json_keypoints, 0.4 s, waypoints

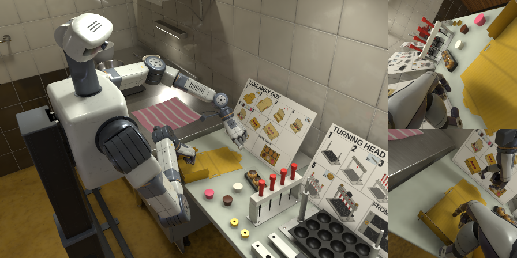R 387 92 19, -9 0 -100, 100 -1 -9, 51, tips 15 2 125, 15 91 125, 6 44 74, -9 40 66, -21 40 59. L 631 25 58, 28 -7 -96, 22 98 0, 23, tips 16 -20 106, 17 -72 107, 6 -44 74, -10 -40 66, -21 -39 59. Base. Camera -112 -909 953, 41 73 -55, 85 -52 -6
{"right": {"points": [397.5, 92.2, 138.6, 351.6, 92.7, 22.2, 422.1, 92.0, 15.9], "thumb": [15.3, 1.6, 124.6], "index": [15.3, 91.3, 124.9], "middle": [6.3, 43.7, 74.3], "ring": [-9.5, 40.3, 65.7], "little": [-21.3, 39.6, 59.2]}, "left": {"points": [597.3, 32.6, 173.0, 635.6, 45.8, 58.0, 626.3, 3.8, 58.1], "thumb": [16.2, -19.7, 106.1], "index": [16.7, -71.7, 107.5], "middle": [6.4, -43.7, 73.8], "ring": [-9.7, -40.3, 65.9], "little": [-21.2, -39.4, 59.1]}, "base": [0.0, 0.0, 0.000]}

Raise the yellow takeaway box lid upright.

{"right": {"points": [397.2, 92.8, 132.5, 350.1, 92.6, 17.1, 417.0, 92.2, 9.5], "thumb": [16.1, 2.1, 124.7], "index": [16.4, 84.2, 126.4], "middle": [6.3, 43.7, 74.4], "ring": [-9.5, 40.6, 65.5], "little": [-20.9, 39.6, 58.5]}, "left": {"points": [631.4, 25.3, 143.5, 652.3, 40.5, 24.7, 644.0, 2.2, 24.8], "thumb": [17.1, -22.4, 106.5], "index": [17.2, -71.4, 107.5], "middle": [6.4, -43.7, 74.0], "ring": [-9.9, -40.3, 65.9], "little": [-21.0, -39.4, 59.2]}}
